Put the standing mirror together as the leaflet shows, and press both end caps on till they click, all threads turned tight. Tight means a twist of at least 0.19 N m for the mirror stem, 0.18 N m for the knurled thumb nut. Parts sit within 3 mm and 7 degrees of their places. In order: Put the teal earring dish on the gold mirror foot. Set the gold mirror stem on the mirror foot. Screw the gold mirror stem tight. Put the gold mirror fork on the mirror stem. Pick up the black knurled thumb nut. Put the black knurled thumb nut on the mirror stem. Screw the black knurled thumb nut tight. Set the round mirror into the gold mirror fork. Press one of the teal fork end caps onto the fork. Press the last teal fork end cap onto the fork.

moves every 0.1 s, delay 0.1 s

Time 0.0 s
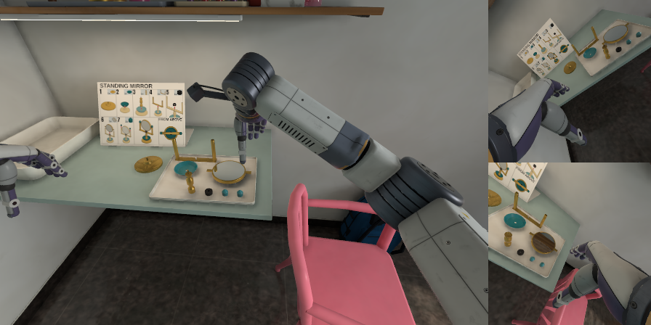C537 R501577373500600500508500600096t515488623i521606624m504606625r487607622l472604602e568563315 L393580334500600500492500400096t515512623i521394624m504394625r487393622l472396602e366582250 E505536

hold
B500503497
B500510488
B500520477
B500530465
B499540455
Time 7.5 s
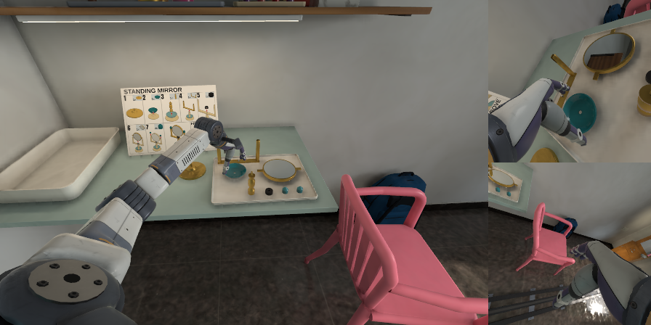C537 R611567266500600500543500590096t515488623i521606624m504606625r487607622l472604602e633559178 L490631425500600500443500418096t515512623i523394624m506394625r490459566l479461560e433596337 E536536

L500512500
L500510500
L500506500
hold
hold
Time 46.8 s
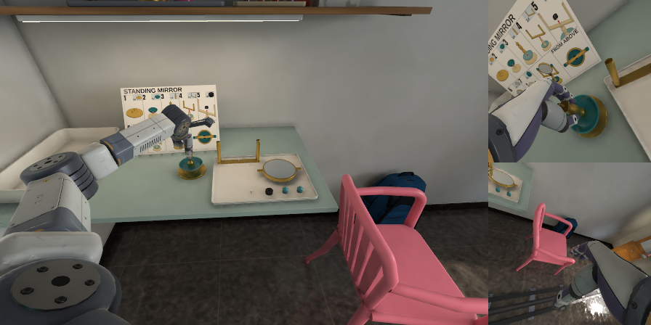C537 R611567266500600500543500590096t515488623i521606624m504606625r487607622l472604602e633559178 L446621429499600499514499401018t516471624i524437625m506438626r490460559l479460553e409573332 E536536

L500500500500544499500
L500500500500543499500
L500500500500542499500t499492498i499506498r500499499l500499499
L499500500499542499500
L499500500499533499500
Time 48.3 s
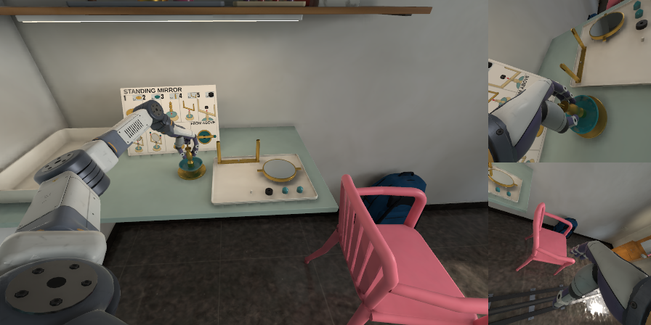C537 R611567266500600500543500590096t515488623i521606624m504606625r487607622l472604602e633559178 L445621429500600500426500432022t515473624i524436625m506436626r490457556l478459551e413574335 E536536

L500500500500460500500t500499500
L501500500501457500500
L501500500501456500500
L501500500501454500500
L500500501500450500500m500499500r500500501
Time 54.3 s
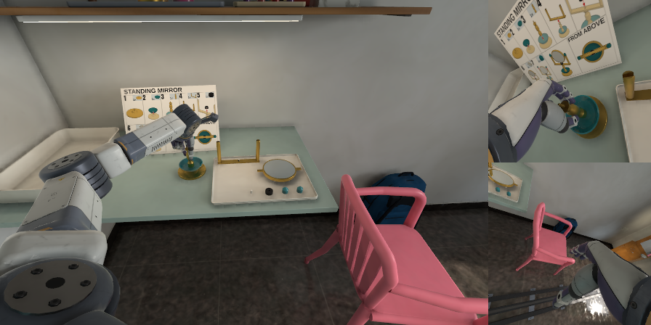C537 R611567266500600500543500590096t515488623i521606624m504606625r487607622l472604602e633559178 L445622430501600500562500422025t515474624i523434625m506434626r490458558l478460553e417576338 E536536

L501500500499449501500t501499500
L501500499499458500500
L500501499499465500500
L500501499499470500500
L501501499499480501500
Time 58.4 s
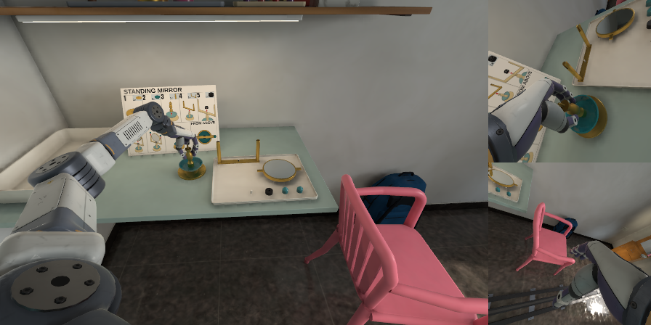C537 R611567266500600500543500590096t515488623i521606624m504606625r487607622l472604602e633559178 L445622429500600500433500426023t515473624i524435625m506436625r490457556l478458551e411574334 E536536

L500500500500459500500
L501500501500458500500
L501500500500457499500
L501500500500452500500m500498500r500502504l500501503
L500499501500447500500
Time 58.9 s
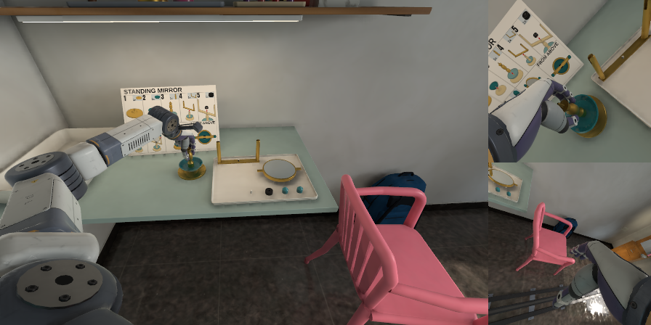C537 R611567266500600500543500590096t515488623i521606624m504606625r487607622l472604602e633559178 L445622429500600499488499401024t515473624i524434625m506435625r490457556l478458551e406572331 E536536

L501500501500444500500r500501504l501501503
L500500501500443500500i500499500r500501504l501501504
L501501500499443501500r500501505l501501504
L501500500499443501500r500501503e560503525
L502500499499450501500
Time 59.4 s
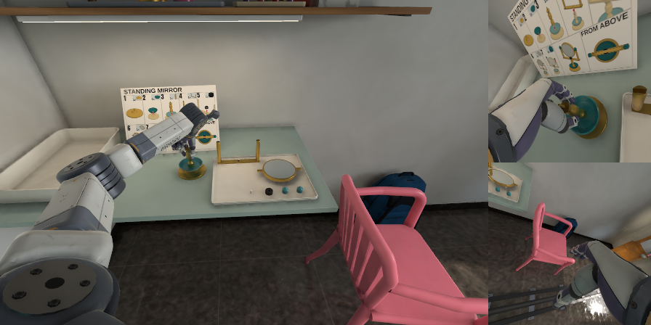C537 R611567266500600500543500590096t515488623i521606624m504606625r487607622l472604602e633559178 L445622430501600501578499437026t515474624i524433625m506433626r490459563l479461556e423578340 E536536

L501500499499459501500
L500501499499465500500
L500500499499471500500r500500501l500500501
L501500499499482500500
Lt500499500
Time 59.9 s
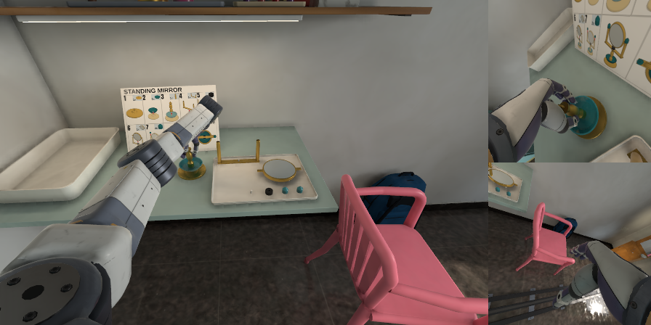C537 R611567266500600500543500590096t515488623i521606624m504606625r487607622l472604602e633559178 L445622430501600501600499503026t515474624i524433625m506433626r490460564l479461558e450574349 E536536

hold
Lr500500501l500500501
Lt500498500i500502500m500503500
Lt500495500i500505500m500505500
L500501500500501501500m500505500
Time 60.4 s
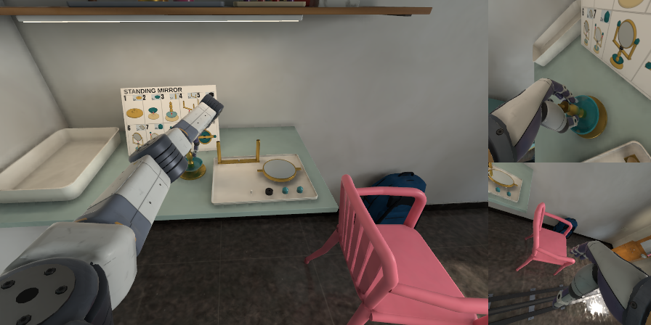C537 R611567266500600500543500590096t515488623i521606624m504606625r487607622l472604602e633559178 L445622429501600500600499508025t515473624i524433625m506433626r490460565l479461559e454572350 E536536

Lt500501500i499505500m500506500
L499501499500502500500t500497499i499501500m500502499
L500501500500505500500t501492498i499502499m500502498r500500499l500500499
L500501500500508500500t501486497i499503499m500503498r500500497l501500497
L500500500500518500500i499505498m500505498
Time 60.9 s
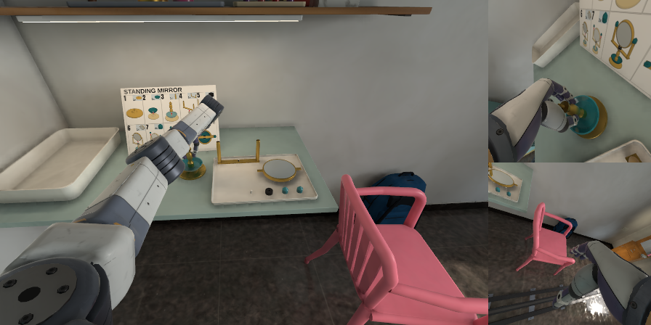C537 R611567266500600500543500590096t515488623i521606624m504606625r487607622l472604602e633559178 L445622429500600500600500505020t515472624i524437626m506438625r490460565l478461559e451574349 E536536

L499500500500530500500t500488497r500500497l501499497
L499500500500544500500t500489497r500500497e439509483
L499500500500555499500l500500498
L499500500500562499500r499500497l500500498
L499500500500565500500
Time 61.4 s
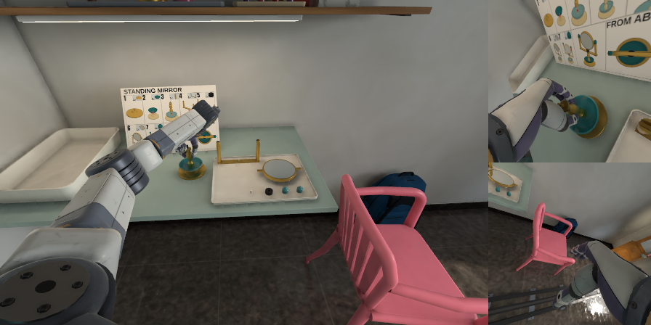C537 R611567266500600500543500590096t515488623i521606624m504606625r487607622l472604602e633559178 L445622429500600500586500450018t515470624i523437625m506438625r491460561l479460555e428578343 E536536

L499500500500561500500t499489497r500499497l500499498e452484475
L500500500500558500500
L500500500500553499500e476483487
L500500500500549499500r500499499l500499499
L499500500500545499500
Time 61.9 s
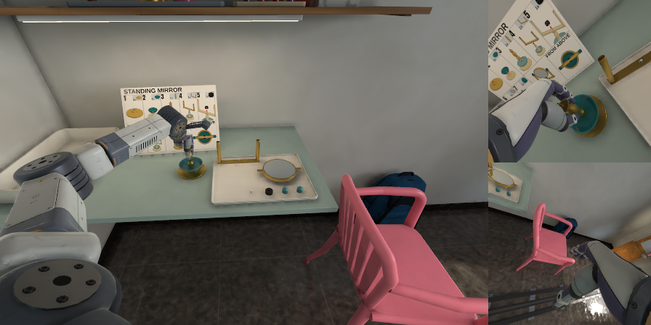C537 R611567266500600500543500590096t515488623i521606624m504606625r487607622l472604602e633559178 L446622429499600499511499401018t516470624i523436625m506437625r490459557l479459552e407572332 E536536

L499500500501543499500
L500500501501543499500t499490497r499499499l500500499
L499500501500543499500
L500500501500537499500
L500500500500522499500
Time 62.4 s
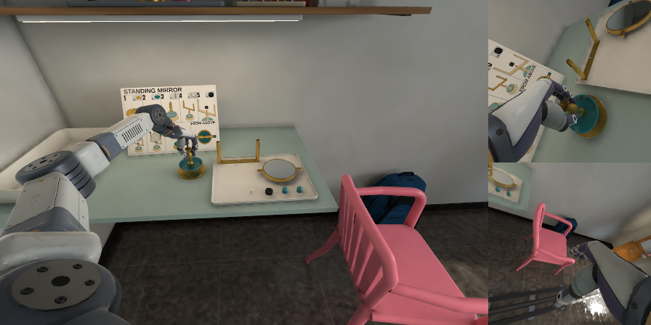C537 R611567266500600500543500590096t515488623i521606624m504606625r487607622l472604602e633559178 L445622429499600500433499426018t515470624i524436625m506437625r490457556l478458551e410573334 E536536

hold
hold
L500500500
Lt499491498i500505499m500505498
L500500500500499500500t499496499i500502499m500502499
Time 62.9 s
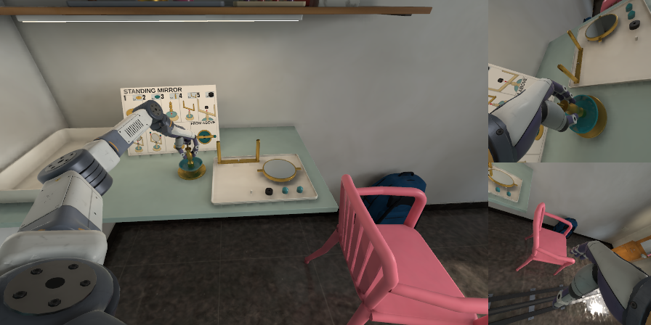C537 R611567266500600500543500590096t515488623i521606624m504606625r487607622l472604602e633559178 L445622429500600500420500440018t515470624i524437625m506437625r490457556l478458551e415574337 E536536

L500500500500496500500t500501500i500499500m500499500
L500500500500487500500t500502500i499497500m500497500
L500500500500477500500t500502500
L500500500500469500500
L500500500500463500500m500498500
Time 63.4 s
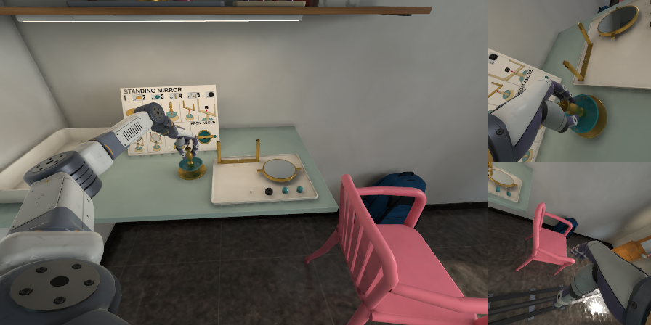C537 R611567266500600500543500590096t515488623i521606624m504606625r487607622l472604602e633559178 L445622429500600500435500424023t515473624i523434625m506434625r490457556l478458551e411574334 E536536

L501500499500459500500m500499500r500502503l500501501
L501500500501457500500
L501500500501456500500l500500501
L500500501500453499500i501500500r500500502l501500501
L500500501500449499500l501500501
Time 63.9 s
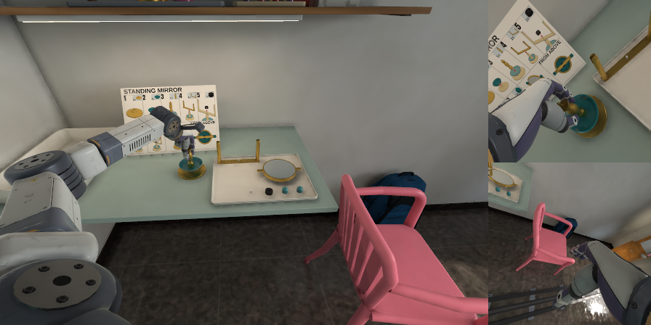C537 R611567266500600500543500590096t515488623i521606624m504606625r487607622l472604602e633559178 L445622429499600500493500400024t515473624i523434625m506433625r490459559l478459552e406571331 E536536

L500500501500445500500r500500502l500500502
L501500500500443501500r500502503l501502505
L501500500500442501500r500501503
L501500500499443500500l501501504
L501500499499448500500r500499501e559498523
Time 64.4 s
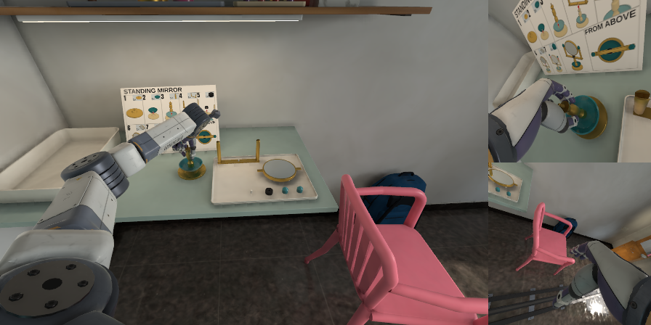C537 R611567266500600500543500590096t515488623i521606624m504606625r487607622l472604602e633559178 L445622430500600501581500442025t515474624i524434625m506433625r490461563l479461557e422577340 E536536

L501500499499457500500r500499501
L500500500499464501500
L501501499499469500500r500500501
L501500499499480501500
hold
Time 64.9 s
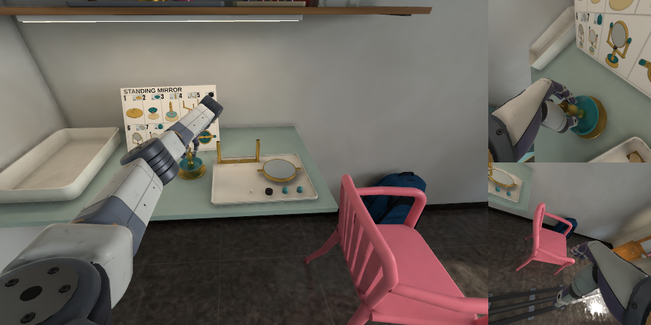C537 R611567266500600500543500590096t515488623i521606624m504606625r487607622l472604602e633559178 L445622429501600500600499505025t515474624i524434625m506433625r490460564l479461559e449574349 E536536

hold
Lr500500501
hold
Li500504500m500505500r500500501l500500501
L500501500500501499500
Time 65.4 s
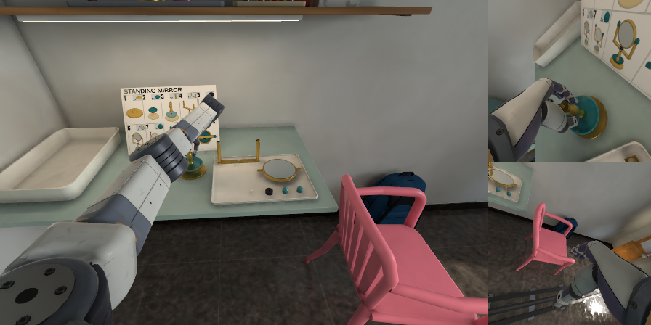C537 R611567266500600500543500590096t515488623i521606624m504606625r487607622l472604602e633559178 L445622429500600500600500508025t515473624i524434625m506433625r490460565l479461559e454572350 E536536

Li500505500m500505500
L500500499500502499500i500505500m500501500
L501500500500504500500i500501500m500501500
L501501500500507500500t501487497i499505498m500506497r500500499l500500499
L501501501501515500500t502476493i498510496m500511495r500500497l501500497
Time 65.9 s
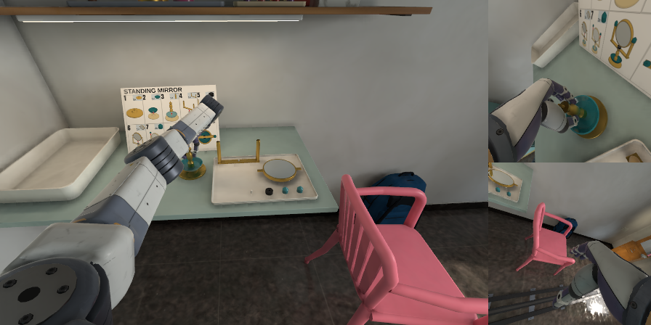C537 R611567266500600500543500590096t515488623i521606624m504606625r487607622l472604602e633559178 L445622429500600500600500504020t515473624i524438626m506438626r490460566l479461560e451573349 E536536

L500500500501527500500i498511496m500511495
L500500500500539500500t502478492i497512496m500512495r500500497l501499497
L500500500500548500500t502475491i497513495m499513494r500500497e440503481
L500500500500552500500t503472489i497515494m499514493l500500498
L500500500500554499500t503471488i498516494m499515493r500500497l500500498
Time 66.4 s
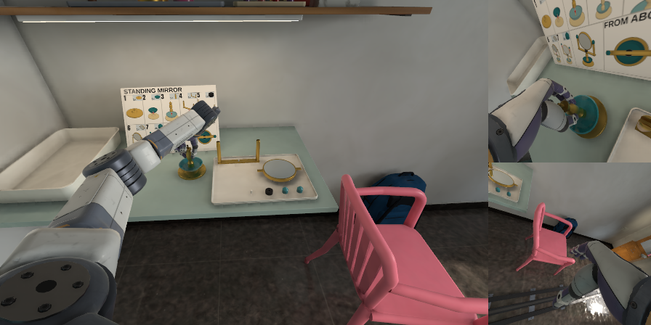C537 R611567266500600500543500590096t515488623i521606624m504606625r487607622l472604602e633559178 L446622429500600500586500448017t515470624i524438625m506439625r490460561l479460555e430578343 E536536

L500500500500554499500l500500498
L500500500500554499500r500499497l500499498
L500500500500552500500
L500500500500549500500
L500500500501543499500r500499499l500499498
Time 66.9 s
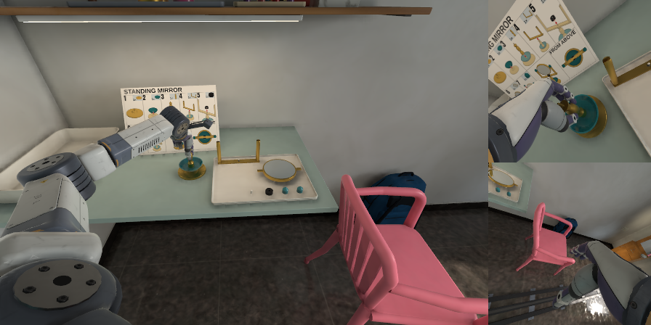C537 R611567266500600500543500590096t515488623i521606624m504606625r487607622l472604602e633559178 L446622429499600500511500401016t515469624i525438625m506439625r490459558l478459553e409573333 E536536

L500500500501530499500
L500499500500518499500
L500499500500512499500r499499499
L500500500500510499500
L500499500500510500500
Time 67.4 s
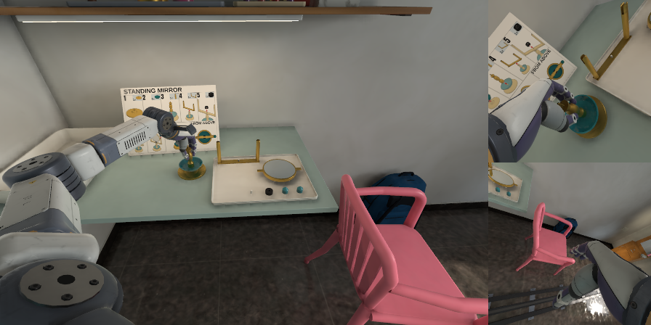C537 R611567266500600500543500590096t515488623i521606624m504606625r487607622l472604602e633559178 L445622429500600501469501405016t515469624i525439625m506439625r490458556l478458551e405572330 E536536

L501499500500510500500
L501500500500511500500
L500500500500511500500
L500499500500511500500e503499503
L501499500500510500500
